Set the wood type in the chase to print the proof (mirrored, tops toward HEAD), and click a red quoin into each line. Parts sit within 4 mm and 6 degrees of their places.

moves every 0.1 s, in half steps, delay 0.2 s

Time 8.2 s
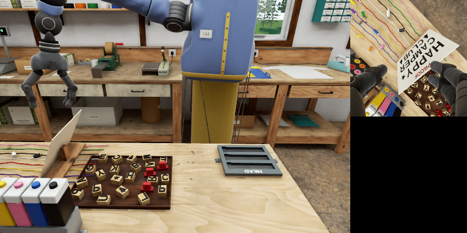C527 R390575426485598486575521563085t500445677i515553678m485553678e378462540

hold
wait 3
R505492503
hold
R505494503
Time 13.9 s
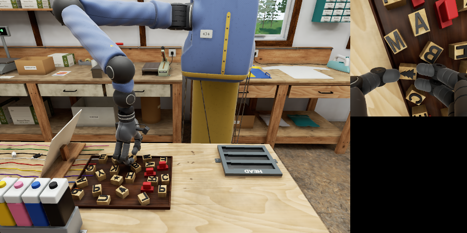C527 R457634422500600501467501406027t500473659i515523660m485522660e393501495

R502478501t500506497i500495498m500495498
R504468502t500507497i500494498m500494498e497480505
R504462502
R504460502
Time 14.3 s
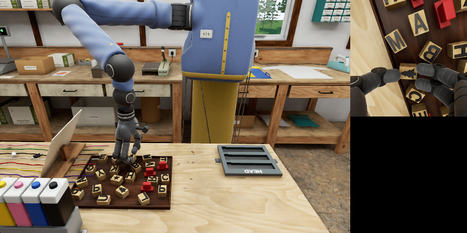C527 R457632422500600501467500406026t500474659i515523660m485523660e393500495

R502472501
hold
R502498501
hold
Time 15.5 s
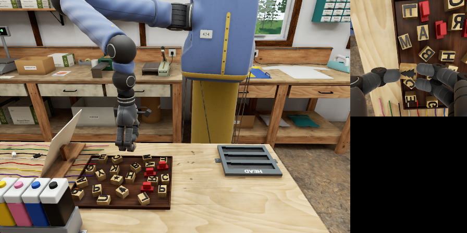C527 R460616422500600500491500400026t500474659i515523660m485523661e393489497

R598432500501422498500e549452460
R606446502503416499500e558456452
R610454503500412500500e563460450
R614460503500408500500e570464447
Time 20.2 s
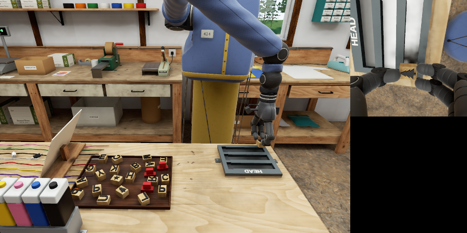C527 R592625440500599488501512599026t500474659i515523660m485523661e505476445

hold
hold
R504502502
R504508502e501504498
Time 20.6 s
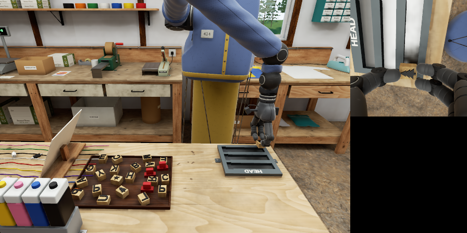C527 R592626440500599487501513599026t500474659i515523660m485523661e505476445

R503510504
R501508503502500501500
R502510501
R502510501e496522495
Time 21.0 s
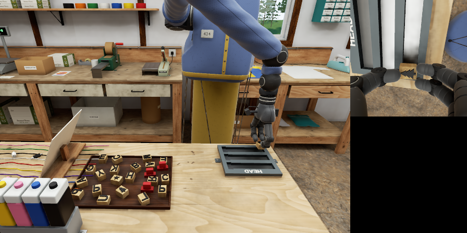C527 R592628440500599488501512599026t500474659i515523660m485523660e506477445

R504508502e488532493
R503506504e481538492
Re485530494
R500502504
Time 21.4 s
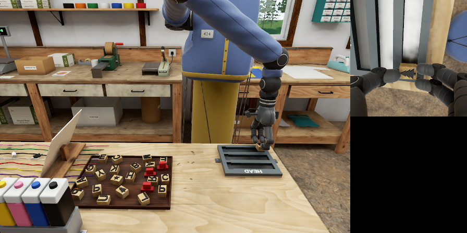C527 R593630440500599488501512599026t500474659i515523660m485523660e505481444

R501500507
R502500505506498501500
R502502501512498499500
R503506499514500499500
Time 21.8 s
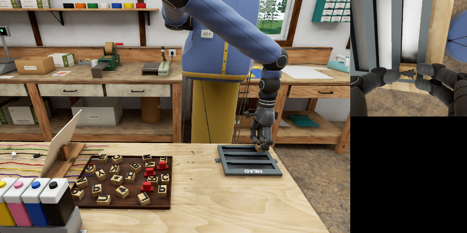C527 R592630441500599489501511599026t500474659i515522660m485522660e503484443

R503506499513500500500
R504506497511500501500
R507506499
R509504500
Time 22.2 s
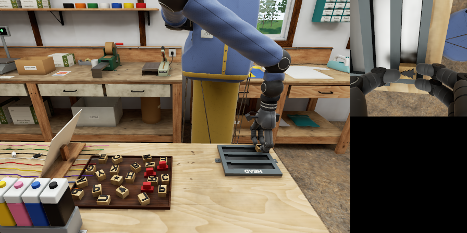C527 R593632440500600499500501600026t500474659i515522660m485522660e501487443

R506502501
R504500500
Rt500505498i500497499m500496498
Rt500502500i500499500m500499500
Rt500499500i500501500m500501500
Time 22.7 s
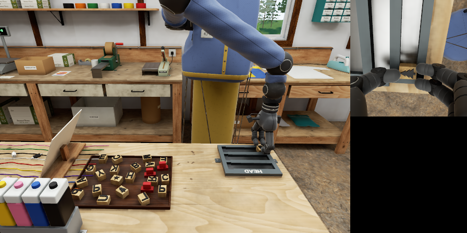C527 R594633440500600500500500600026t500474659i515522660m485522660e502489443

R504498502t500497500i500503500m500503500
Rt500496500i500504500m500504500
Rt500498500
hold
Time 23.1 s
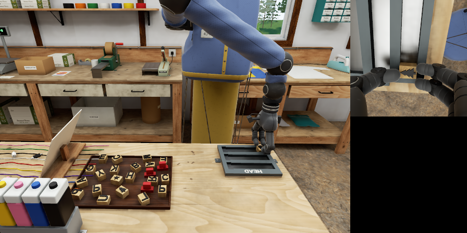C527 R594633440500600500500500600028t500473659i515523660m485523660e503489443

Rt500501500
Rt500501499
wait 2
R500496500
R497486501500502500500
R491472500500506500500
R473456495500510500500
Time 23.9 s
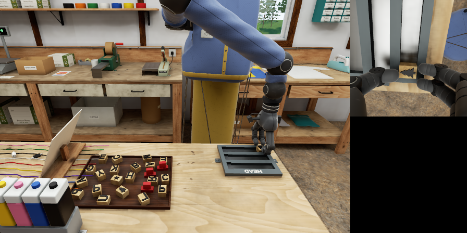C527 R594633440500600500500500600032t500472659i515526661m485526660e502488443

R451448490500512500500
R420446484500516500500
R396448478502518501500e394460520
R380456474502518501500e384464526
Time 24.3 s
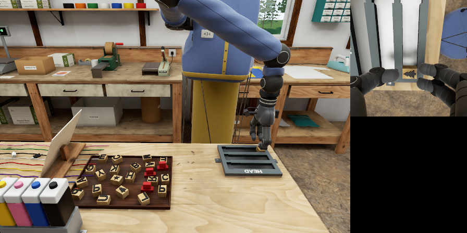C527 R588625439500600500507500600032t500472659i515526661m485526660e495483444

R376466474500520500500e381472531
R374476473500522500500e383482535
R373480470502522501500e386486539
R372484472502522501500e391492541
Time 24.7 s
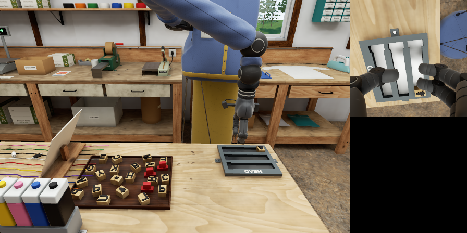C527 R563616433501600500521500598032t500472659i515526661m485526660e470475449

R374488473501524503500e397494544
R374494473499524502500e405498546
R373496470499524502500
R373498470499522502500
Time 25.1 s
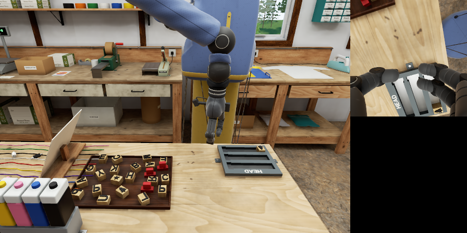C527 R535612426501600500537499593032t500472659i515526661m485526660e446472458

R372504472501522503500e420510548
R374510473502522501500e427512547
R375512471500522500500e431514547
R378518473499520502500e439522542
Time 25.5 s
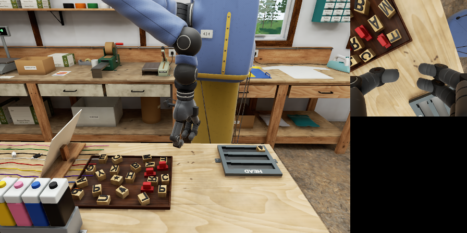C527 R507613420500600500552500585032t500472659i515526661m485526660e426473470

R384522476499518502500e445524539
R399528477499516502500e456524531
R417530480499512502500e469530520
R441532487499508502500e473548513
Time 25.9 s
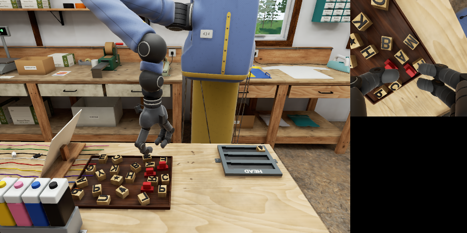C527 R480617413501600501565499576032t500472659i515526661m485526660e412476479

R461530493499506502500e474556511
R479526498e484544505
R494516499
hold
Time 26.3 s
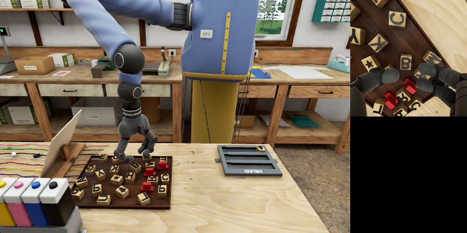C527 R466623410501600501570499572032t500472659i515526661m485526660e406484483

R504500502
hold
hold
R501506503t500504500i500496500m500496500
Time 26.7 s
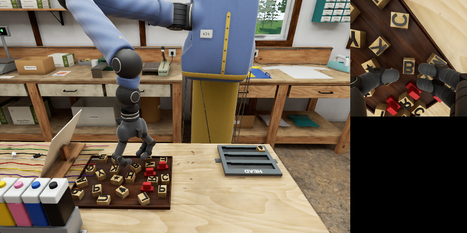C527 R464627409500600501570499571032t500472659i515526661m485526660e405487483

R502514505499500502500t500502499i500498499m500498499
R503520504t500503500i500497500m500497500
R504518502t500501499i500498499m500499499
R504516502t500503499i500497499m500497499
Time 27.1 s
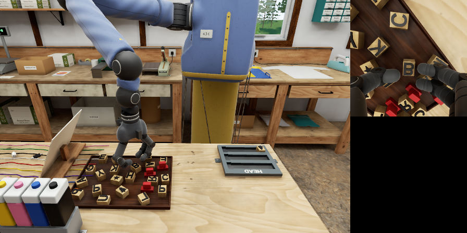C527 R464629410500600500570500571028t500474658i515524660m485524660e405488483

R504512502t500499500i500499500m500499500
R501508503t500501500i500498500m500498500
Rt500500501i500501501m500500501
R502500501
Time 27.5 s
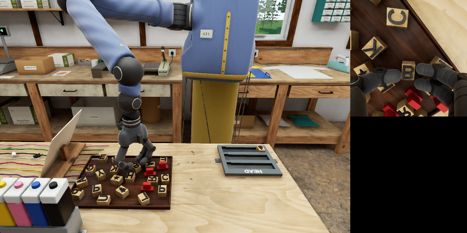C527 R464633410500600500570500571024t500476658i515522660m485522659e405491482

Rt500504500i500496500m500497500
R504498502t500505500i500495500m500495500
Rt500505500i500495499
Rt500499500i500499500m500501500
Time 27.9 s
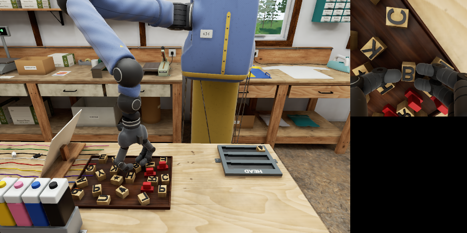C527 R464634410500600500570500571023t500476658i515522660m485521660e405491482

Rt500502498i500498499m500499499
Rt500504497i500496498m500497498
Rt500506497m500496498
R502492501
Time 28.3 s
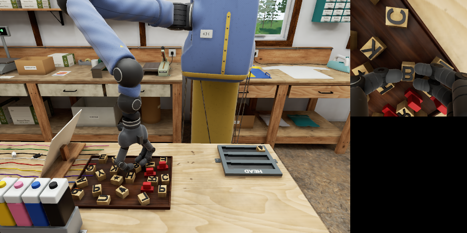C527 R464634410500600500570500571019t500478658i515519660m485519660e405491482

R502486501i500495497m500495498
R502476501t500506497
R502468501
R504462502t500507497i500495498
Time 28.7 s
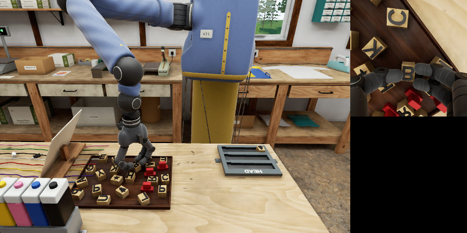C527 R464632410500600500570500571019t500478659i515519660m485519660e405491483

R504462502
R502474501e501486503
hold
hold
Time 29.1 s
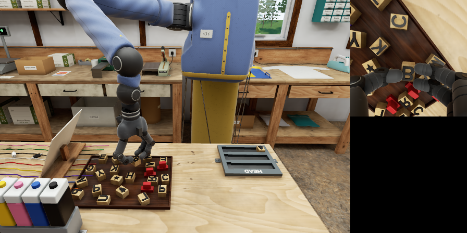C527 R464625410500600500570500571019t500478659i515519660m485519660e404487484

hold
R508486502500502500500
R516474504500506500500
R535464510500510500500
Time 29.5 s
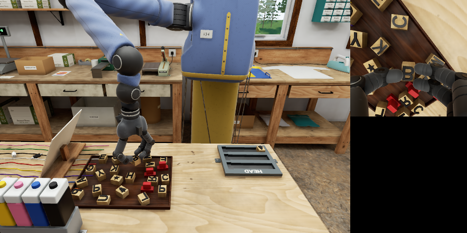C527 R464625410500600500570500571018t500478659i515519660m485519660e405486484

R558460515500514500500
R584462521500516500500e526488478
R604466526500518500500e539488466
R619472528500518500500e548496458
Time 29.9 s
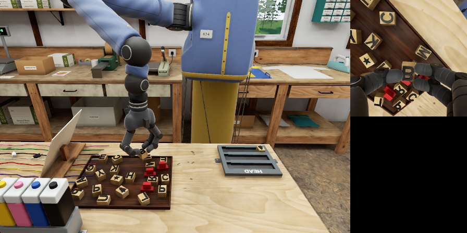C527 R473617412500600500576500565018t500478659i515519660m485519660e406483484

R621478529500520500500e554500454
R621482529500522500500
R620486531500524500500
R622490531501524498500e565512451
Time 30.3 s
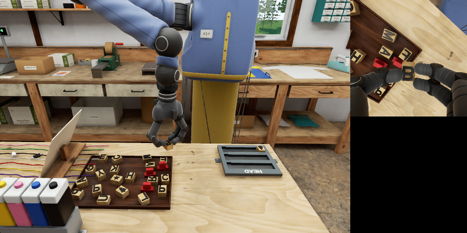C527 R495613417500600499584501555018t500478659i515519660m485519660e416480475

R623494530500524500500e573510449
R623496530497524501500e578514449
R623500530496522500500e578518451
R622504531494522499500e582522453
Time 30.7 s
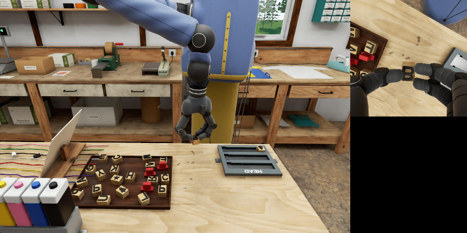C527 R524611425499600499593501537018t500478659i515519660m485519660e431481464

R621508529494524499500e593520455
R622510531494522499500e596524456
R620514531494520499500e599526460
R617520531494520499500e601528464
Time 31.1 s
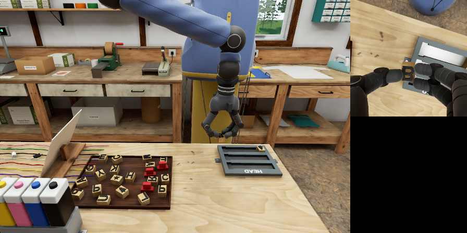C527 R550613431499600495598502520018t500478659i515519660m485519660e451485454

R612526529492518498500e606534468
R596528524494516499500e595532476
R580530520494514499500e586514483
R558532515494510499500e575490491
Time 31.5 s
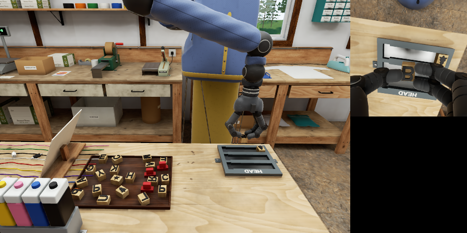C527 R574618437498600491600502505018t500478659i515519660m485519660e474490445

R540530510496506498500e553496494
R521526507
R507516504
R500506500
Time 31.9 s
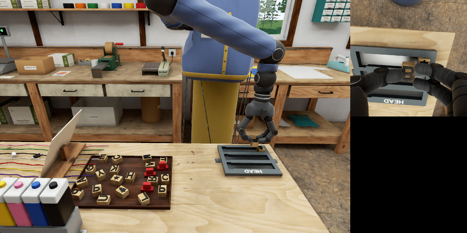C527 R586625440498599488600502498018t500478659i515519660m485519660e491490443

hold
hold
hold
R503500504
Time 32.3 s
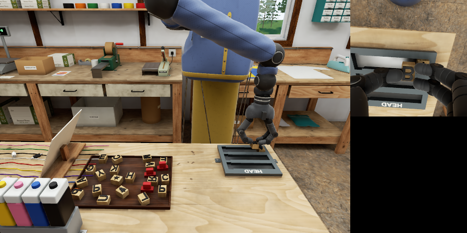C527 R586626440498599488600502499018t500478659i515519660m485519660e492492443

R503506504
R504510502
R504510502t500507495m500496499
R502510501
R501508503
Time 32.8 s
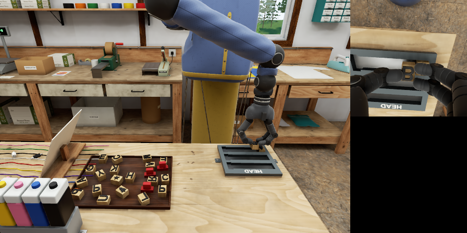C527 R586628440498599488600502499018t500478659i515519660m485519660e492494442

R501504503
R503502504
R502500505
R502500505502502501500
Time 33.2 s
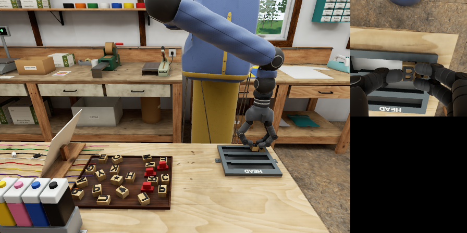C527 R586630440498599488600502499019t500479658i515520661m485520660e492495442

R501502503509502500500
R502504501513500500500
R501504498514500499500
R504502497512500499500
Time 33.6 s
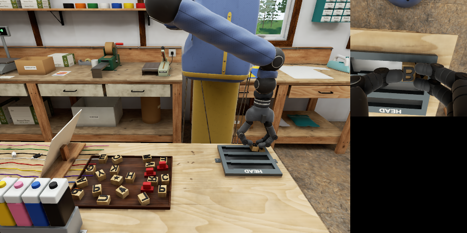C527 R586630440498600491600502498019t500479658i515520661m485520661e492496442

R505500498509500500500t500506497m500494497
R508500498
R509500500
hold
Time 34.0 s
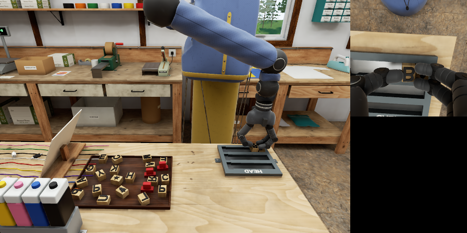C527 R586631440498600499600502498019t500479658i515520661m485520661e491498442

R506498501
Rt500503499i500497499m500497499
Rt500501500i500501500m500501500
Rt500499499i500502500m500502500
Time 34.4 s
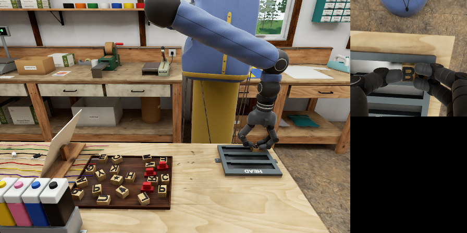C527 R587631440498600500600502498019t500478658i515519660m485519660e492499442

Rt500498499i500504500m500504500
hold
hold
hold
